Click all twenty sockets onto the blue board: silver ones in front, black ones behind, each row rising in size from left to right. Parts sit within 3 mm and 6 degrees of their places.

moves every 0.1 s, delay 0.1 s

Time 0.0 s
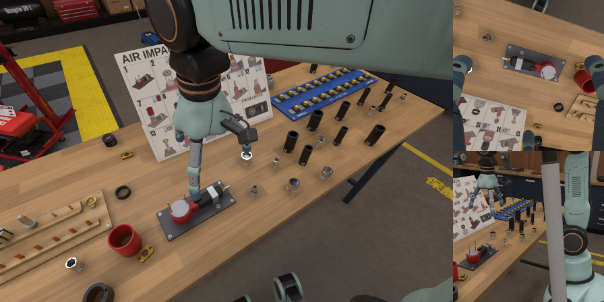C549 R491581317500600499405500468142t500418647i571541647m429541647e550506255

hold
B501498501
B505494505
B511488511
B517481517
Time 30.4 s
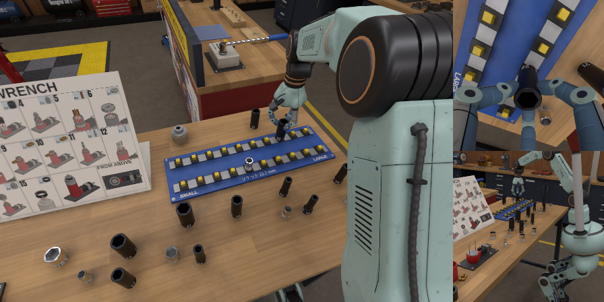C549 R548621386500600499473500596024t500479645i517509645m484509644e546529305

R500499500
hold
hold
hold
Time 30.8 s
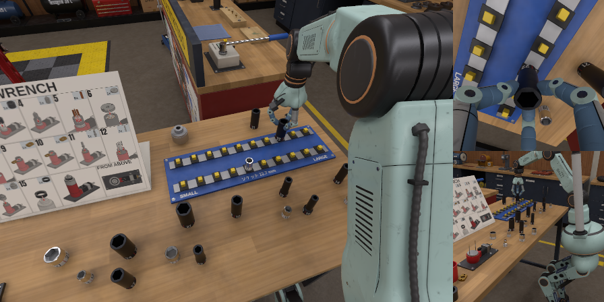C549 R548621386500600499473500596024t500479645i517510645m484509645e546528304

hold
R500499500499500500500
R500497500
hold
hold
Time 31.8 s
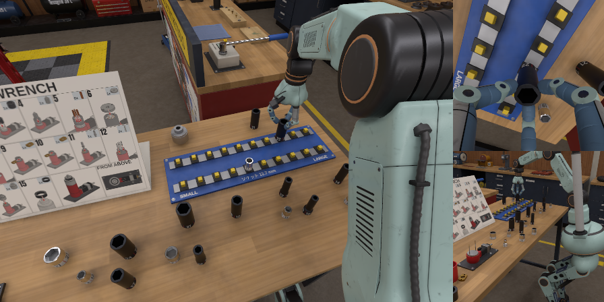C549 R548618386499600499473500596029t500476645i519511646m482511645e546528304

R492481507501488499500t500488501i512507501m487507501
R487487512500485499500t500491501m490506501
R484493515500483500500
R483498517500483500500m498501501
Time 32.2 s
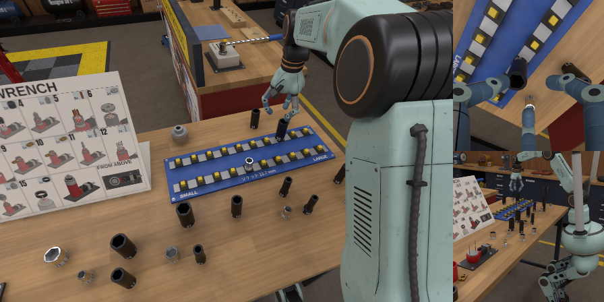C549 R543610390500600500456500590053t500465646i530517646m471517646e545528304

R482499517500483500500
R482501517500483500500
R483501517500482500500
R483503517500482500500
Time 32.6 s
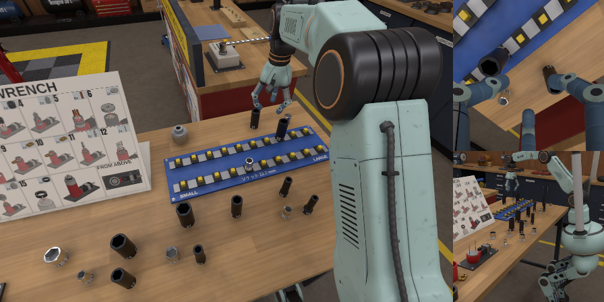C549 R536610397500600500434500575055t500465646i531518646m469518647e543534310

R483505517501483500500
R483509516501486500500
R485513514500489501500
R491516510500493501500
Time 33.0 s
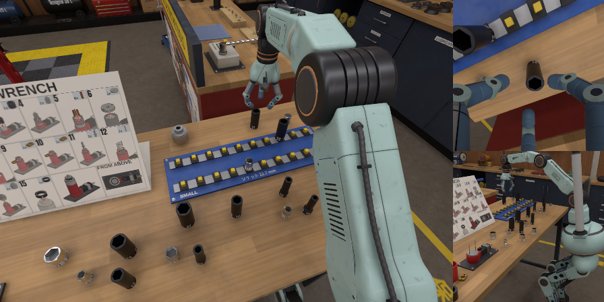C549 R529613404500600500418500558055t500465646i531518646m469518647e540542317

R496515505
R499509501
hold
hold
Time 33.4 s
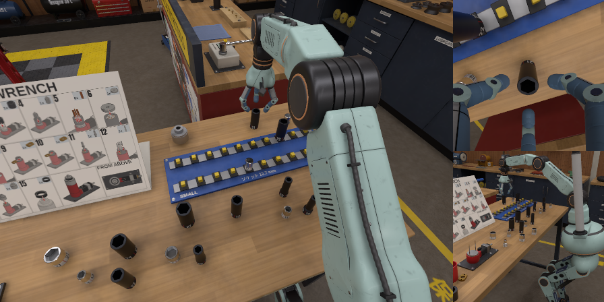C549 R527618406499600500416499554055t500465646i531518646m469518647e538547320

hold
R500507500t500511501i490494501m511494500
R500515501
R500518501t500512500i490494500m511494500
R500516500t500504498i495497498m505497498
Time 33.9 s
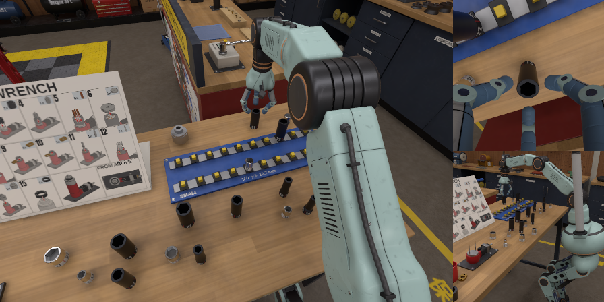C549 R527621406499600500416499555041t500472647i525514647m476514647e538547320

R500510500500500499500t500512495i486492493m514492493
R500505500t500519491i477487487m523486486
Rt500521490i475486485m525485484
Rt500523489i474484484m527484483
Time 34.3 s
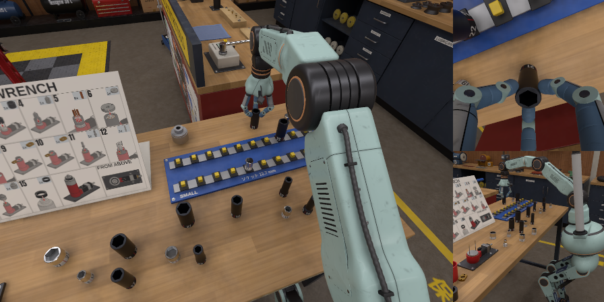C549 R527625406500600500416500555028t500478645i519511645m481511645e538548321

Rt500523488i473483482m528484481
Rm528484482
hold
hold
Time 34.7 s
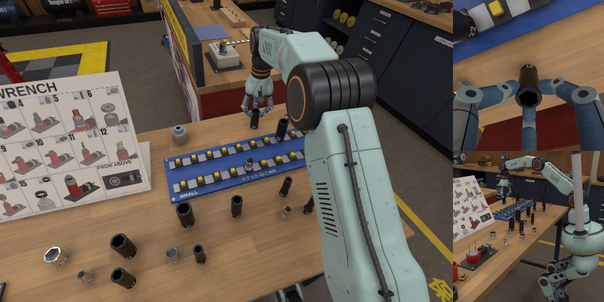C549 R527626406500600500416500555026t500479645i519510645m483511645e538548321

R500493498500501500500
R502485494500502500500i472486482m525482482
R506478483500507500500
R510476473500513500500
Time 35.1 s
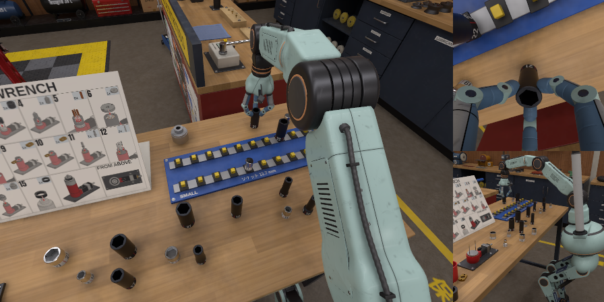C549 R527623405500600500417500556025t500479645i520509645m485512645e538546319

R512476465500516500500i470487482m524481483
R512480462500516500500
R512486464500514500500
R511493468500511500500
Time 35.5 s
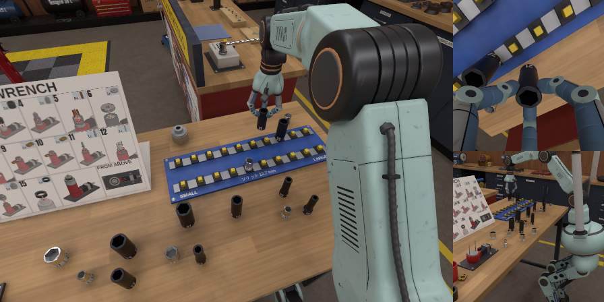C549 R532614391500600501431500572025t500479645i519509645m484511645e541531306

R507501478500506500500
R503506489
R501506497499500500500i470488482m524480483
hold
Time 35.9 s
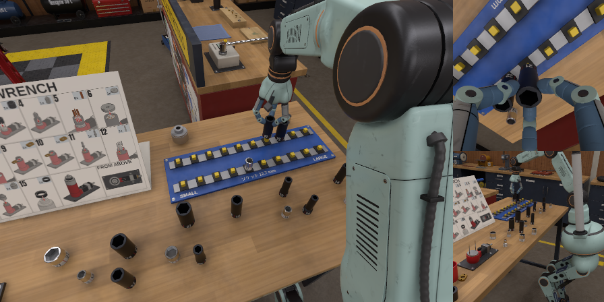C549 R535614382500600502439499579025t500479645i519509645m484511645e542524298

hold
hold
R500500500500501500500
R501503501499503501500
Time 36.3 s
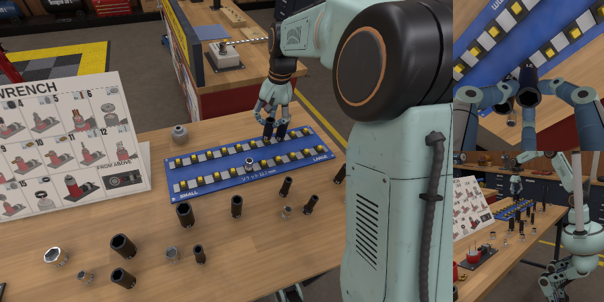C549 R535615381500600501439499579025t500479645i518510645m483510646e542524298

R501504501m526481481
R501505500
R500505499
R500505500
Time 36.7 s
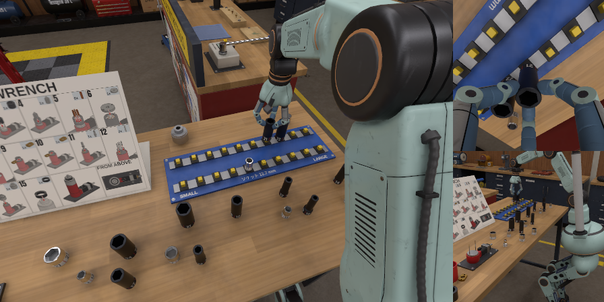C549 R535616382500600500441500581025t500479645i518510645m483510646e542525299

R500505500
R500506500
R500506500
R500507500
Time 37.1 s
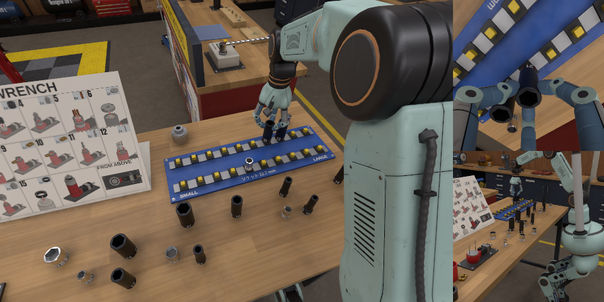C549 R535618382500600500441499581025t500479645i518510645m483510646e542525300

R500508500
R500510499
R500511499
R500510500
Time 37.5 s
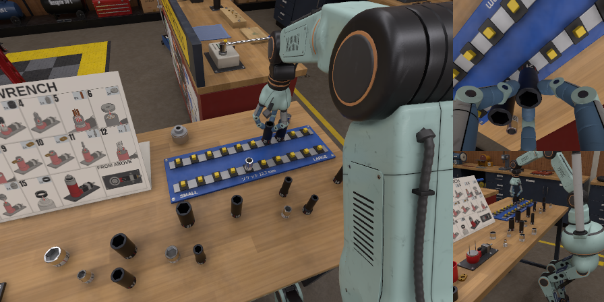C549 R536620382500600501441499581025t500479645i518510645m483510645e542526301

R500512500
R500500501i473484482m527485481
hold
hold
